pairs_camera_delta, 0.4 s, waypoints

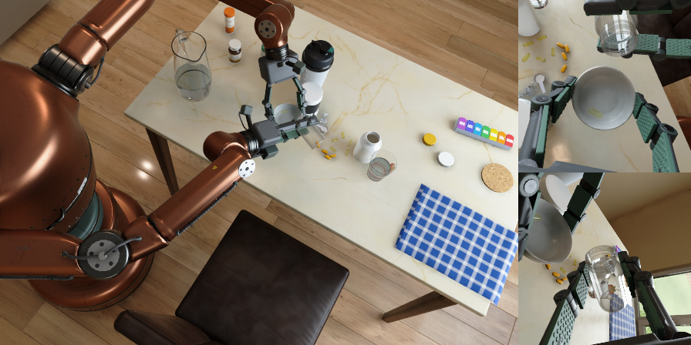R 126 -125 1189, 81 -27 52, 40 -41 -82, 44. L 80 -163 1252, 18 79 59, -90 37 -23, 82. Camera 1209, 6 -42 -91

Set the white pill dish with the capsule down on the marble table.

R: position x=+21 y=+46 z=+9 rotation rx=+22.8 ry=-5.7 rz=+24.3 grip=-2 | L: position x=-5 y=+3 z=+7 rotation rx=+0.2 ry=-1.4 rz=-2.9 grip=-5
